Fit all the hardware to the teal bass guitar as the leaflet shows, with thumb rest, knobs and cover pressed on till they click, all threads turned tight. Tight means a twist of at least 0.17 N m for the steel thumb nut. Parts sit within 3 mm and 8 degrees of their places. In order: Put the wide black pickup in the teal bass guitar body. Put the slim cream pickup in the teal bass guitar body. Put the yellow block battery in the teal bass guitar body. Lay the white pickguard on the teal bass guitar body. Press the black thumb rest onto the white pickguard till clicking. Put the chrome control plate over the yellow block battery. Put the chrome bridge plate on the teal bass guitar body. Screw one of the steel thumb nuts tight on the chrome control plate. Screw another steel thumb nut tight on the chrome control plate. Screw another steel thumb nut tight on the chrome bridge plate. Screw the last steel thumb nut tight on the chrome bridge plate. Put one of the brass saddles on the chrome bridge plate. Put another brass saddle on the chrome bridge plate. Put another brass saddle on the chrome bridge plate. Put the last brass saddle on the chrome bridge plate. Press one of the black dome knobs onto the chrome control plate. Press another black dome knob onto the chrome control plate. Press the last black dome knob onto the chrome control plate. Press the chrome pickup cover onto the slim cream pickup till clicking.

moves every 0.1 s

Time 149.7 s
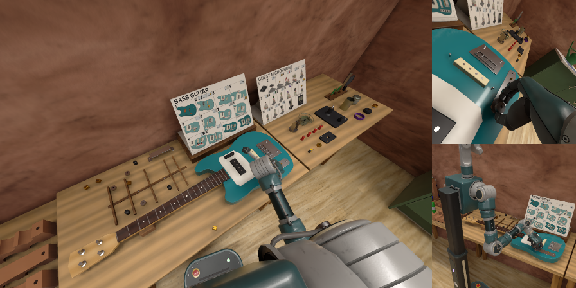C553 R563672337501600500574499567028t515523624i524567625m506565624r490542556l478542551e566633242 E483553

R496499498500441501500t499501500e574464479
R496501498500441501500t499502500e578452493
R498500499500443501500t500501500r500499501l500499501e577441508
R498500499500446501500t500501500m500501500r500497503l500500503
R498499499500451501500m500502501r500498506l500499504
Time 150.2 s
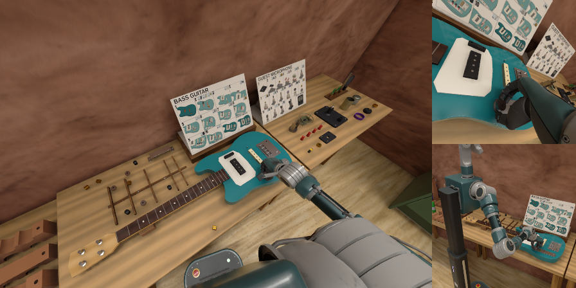C553 R561672336501600500480500598027t514525624i524567625m506566624r490540558l478541553e604608242 E483553

R499499499501461500500t500501500l501497504
R500499500501472500500l501498505
R499500499500477501500r500500502
R499499500500478501500r500500502
R500499500500478500500r500500502l501500502
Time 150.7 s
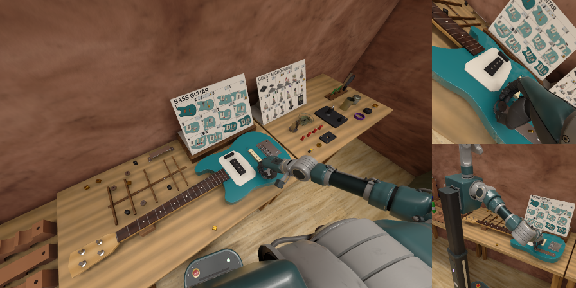C553 R560672336500600501434500575027t515526624i524567625m506567625r490540564l478539559e618581263 E483553

R502499500500479499500r500500502
R502499499500480499500r500500502e499495510
R499499498500479500500e497513497
R497499497500479500500e495524491
R497499498500479500500
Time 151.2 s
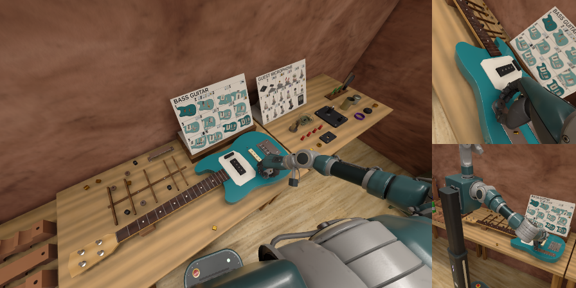C553 R561672336501600501411500545027t515526624i524568625m506567625r490540566l479539560e617579268 E483553

R498500498499475500500
R499500500500462500500
R499500499500449500500
R498499499500442500500
R499499499500443499500t500503500i500497500m500497500
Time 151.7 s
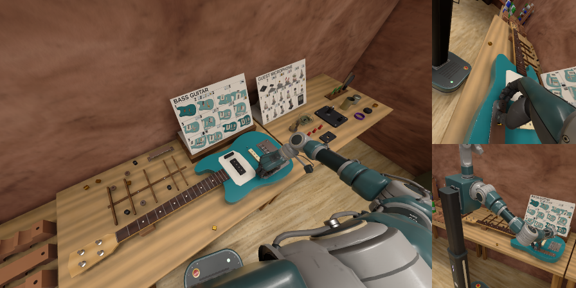C553 R561672336500600501406500465027t515526624i524568625m506567625r490540566l479539560e608593275 E483553

R499499499500450499500t500505500i500495500m500495500
R500499499500461499500i500495500m500495500
R501500499500478499500t500505500i500500499m500495500
R501500499t501500500i500498500m500499500
Rt501506498i499495499m500497498r500500499l500500499
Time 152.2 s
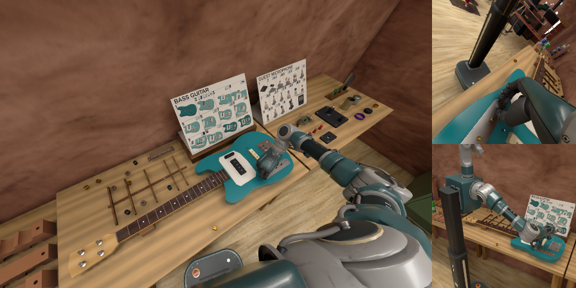C553 R562672336499600500432500427019t515530625i524566625m506563626r490540566l479539560e600598285 E483553

R501500498500500499500t501512496i499491498m500494497r500500497l500500497
R501500498500504499500t501516495i498490497m500492496
R500500498500517499500r500500497l501500497
R500501498500533499500r500500497l501501497
R501501498500547500500e524487472
